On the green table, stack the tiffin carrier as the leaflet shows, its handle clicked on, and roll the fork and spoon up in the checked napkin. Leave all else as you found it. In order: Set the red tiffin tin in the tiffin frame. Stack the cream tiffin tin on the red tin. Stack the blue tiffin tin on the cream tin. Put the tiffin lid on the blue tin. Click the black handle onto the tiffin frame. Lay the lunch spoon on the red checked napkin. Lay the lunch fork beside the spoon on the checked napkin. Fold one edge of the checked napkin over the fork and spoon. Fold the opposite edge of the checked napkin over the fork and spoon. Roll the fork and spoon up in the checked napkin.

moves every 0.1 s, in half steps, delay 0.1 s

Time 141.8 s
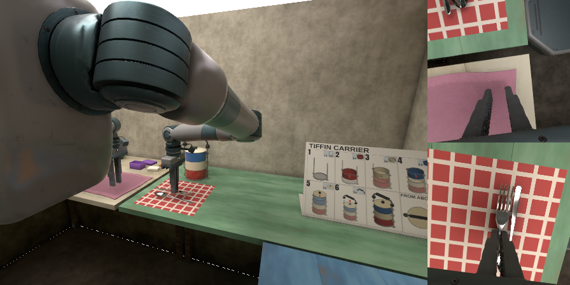C512 R458602458500600500468500405006e528518411 L390594461500600500469500405025e309509444

R501522497
hold
hold
hold
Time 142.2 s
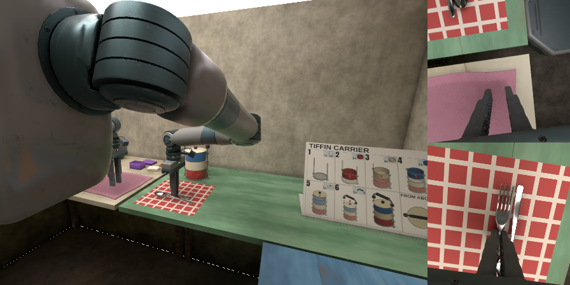C512 R458606458500600500468500405006e527521410 L390594461500600500469500405025e309509444

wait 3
R501500497
hold
hold
R501500497500500500510
R501500497500500500509
hold
hold
R502494499 L505500497
R502484499 L513502494
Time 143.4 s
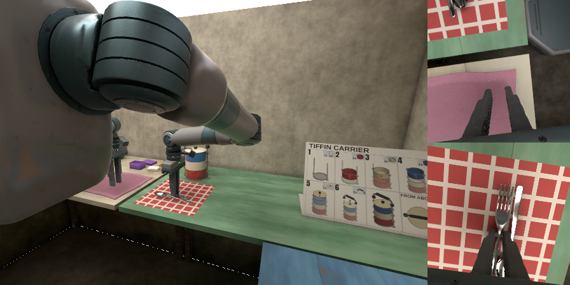C512 R458606457500600500468500405015e527521410 L390594461500600500469500405025e309509444

R506468490e512474503 L527504487
R517454476 L548508479
R535456454 L567510469
R555472431 L584510463
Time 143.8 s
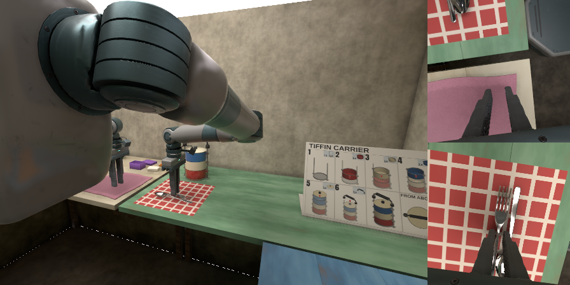C512 R459602456500600500468500405015e529518410 L394595459500600500469500405025e312510445

R569490413 L592512461e584520535
R576500405 L596512460
R575502403 L592512461
R571502405 L584510463
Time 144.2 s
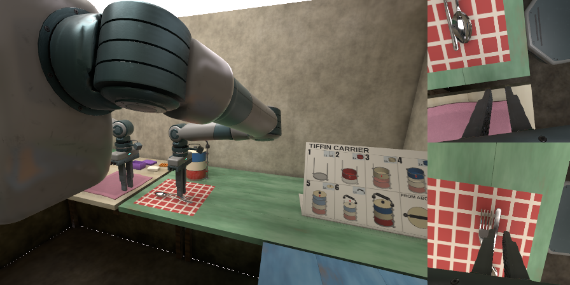C512 R468598446500600501468501405015e542515402 L406596454500600500469500405025e325514451

R561502419 L570510470
R546502440 L551508477
R528502462 L531506485
hold
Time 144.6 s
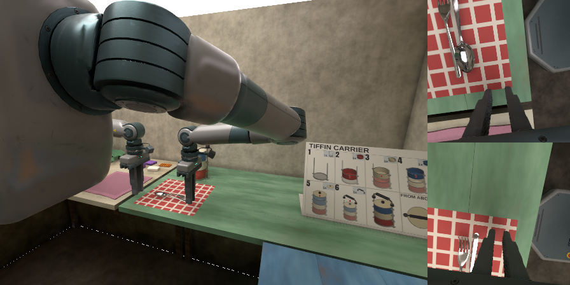C512 R479598431499600501468501405015e555515392 L420598449500600500469500405025e338518454

hold
L501500497
hold
hold
R498508492500500500510 L499508494
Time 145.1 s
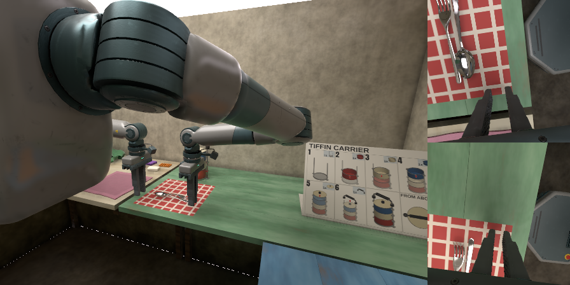C512 R482598428500600500468500405015e556515390 L423598447500600500469500405025e339518454

R496518487 L497518488
R495536480 L493536481
R493546481 L492546479
R495544485 L492544484
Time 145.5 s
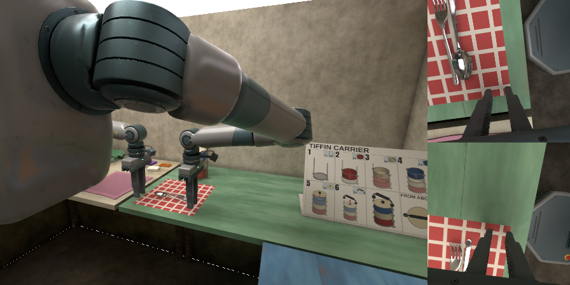C512 R481601426500600500468500405025e556517389 L422601446500600500469500405025e339520454

R496532493500498500500 L496534491
R500520496 L498520496
hold
hold
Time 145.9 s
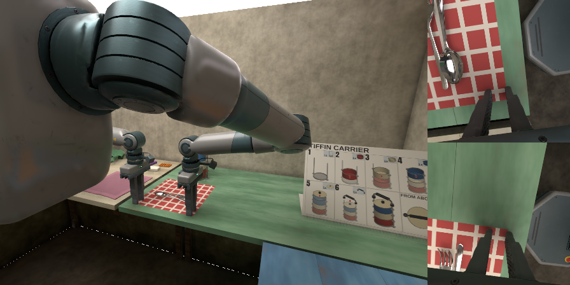C512 R481607425500600500469500405025e555521388 L422606444500600500469500405025e339523452

R500506500500500500490 L500506500500500500490
R500506500500500500490 L500506500500500500490
R501506502500500500490 L500506500500500500492
R501506502500500500492 L501506502500500500492
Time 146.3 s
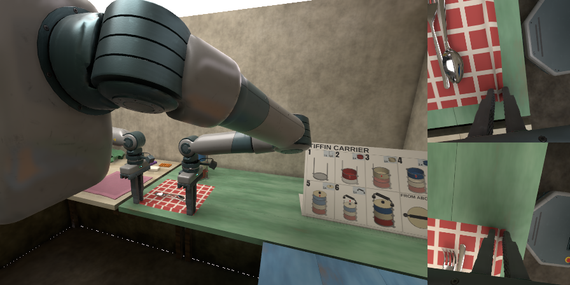C512 R481607425500600500469500405015e555521388 L422607444500600500469500405015e339523452

R500506500500500500494
L500506500500500500495
hold
hold
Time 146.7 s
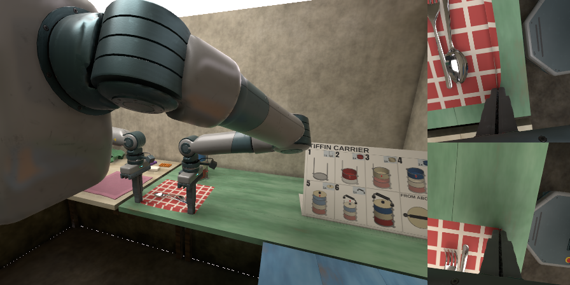C512 R481607425500600500469500405002e555521389 L422607445500600500469500405002e339523452

hold
R499490503498500501500 L504492503498500501500
R500476509496500500500 L505476506496500502500
R503462519488500503500e496466520 L510462515487500504500
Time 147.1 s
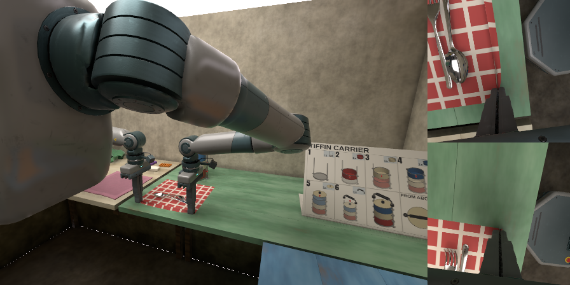C512 R481606425500600500469500405002e555521389 L422606445500600500469500405002e339523452

R505456524478500506500 L509454522479500508500
R510460530471502510500 L511460532471500510500
R512468539470502510500 L515468539470500510500
R515482544470500510500 L516482546470500510500
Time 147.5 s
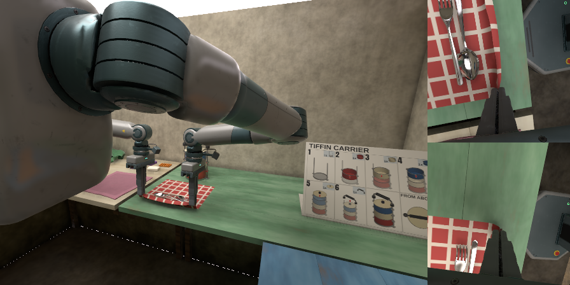C512 R482600429497599490469490405002e554515392 L423600448496599490469490406002e342519455

R515494548470500510500 L517494548471500510500
R516506550471500510500 L516506550473500509500
R516516550473500509500 L517516549473500509500
R512520543478500506500 L514520542478500506500
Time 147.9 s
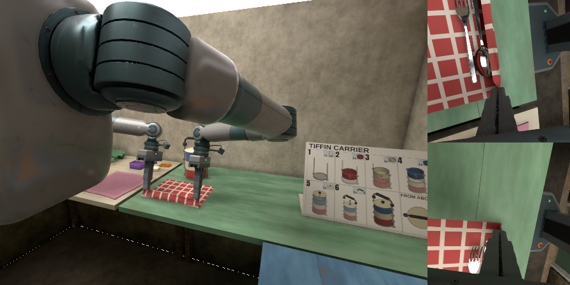C512 R484598437491596472470471409002e549514397 L426598456491596473470471409002e351518457

R510520530485500505500 L510520530483500506500
R506514517490500503500 L506514517
R501506506496500502500 L501506506496500502500
L500502500
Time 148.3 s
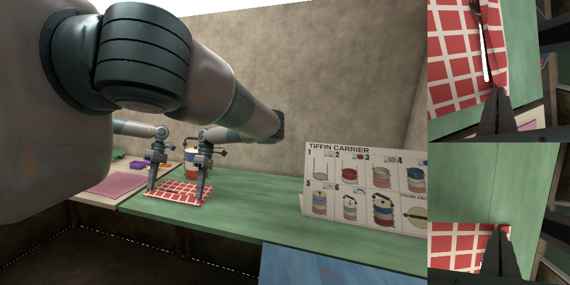C512 R486601443487591462471460413002e542517402 L428601463487591462471460413002e360520457

hold
hold
hold
hold
R501502497500500500523 L499502498500500500523
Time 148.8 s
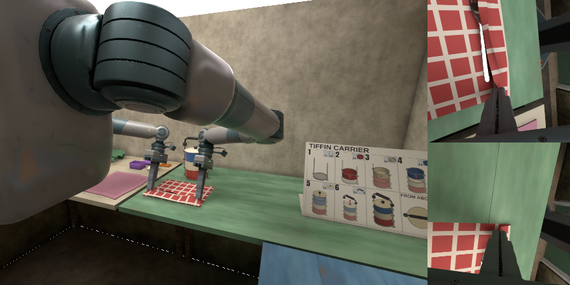C512 R486601444487591461472459413002e542517402 L428601463487591462471459413002e361520457

hold
hold
hold
R500498500 L500498500
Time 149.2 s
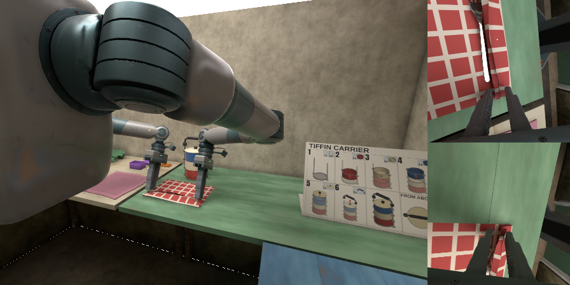C512 R486601444487591461472459413025e542518402 L428601463487591461471459413025e361520457

R502488504504500498500 L500488504504500498500
R506476513507500496500 L502476513507500496500
R515468535517500494500 L509468536517500494500
R524468562527500491500e509464505 L517466563525500492500
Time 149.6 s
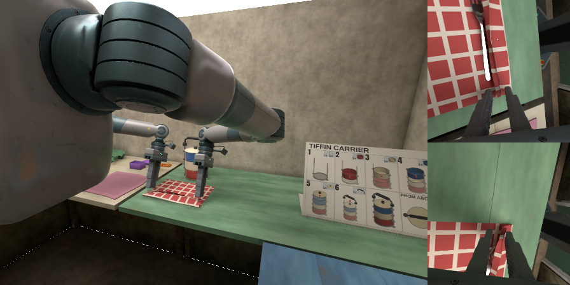C512 R487599445488592463471461412025e542516402 L429599464488592464471462412025e360519457

R532480587535500490500e503464510 L526480590535500490500
R536494605539500488500 L534494606539500488500
R537506611540500487500 L537506611540500487500
R535508608539500488500 L535508608539500488500
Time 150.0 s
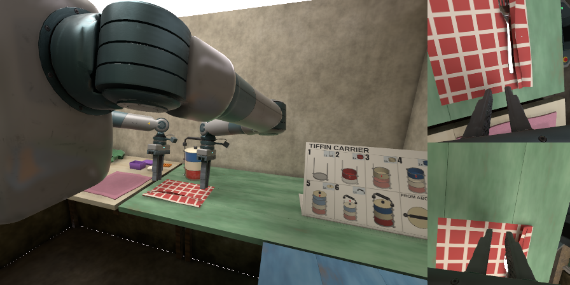C512 R491596457493597479470478407025e543511403 L432595477493597479470478407025e360514458

R529506586530500490500 L527506587532500489500
R519504562523500493500 L519504562523500493500
R510502533 L511502532513500496500
R503502516508500498500
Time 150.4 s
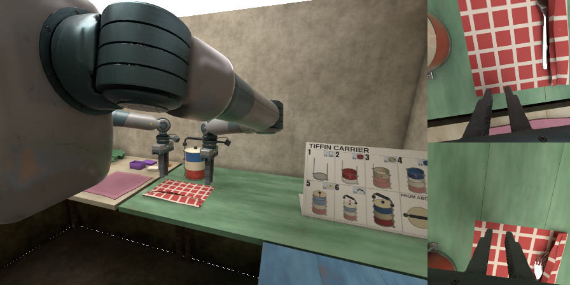C512 R497597473499600498469498405025e542510405 L438597493499600498469498405025e362513459

hold
hold
hold
R503510505 L502510508
R506520517 L504522518
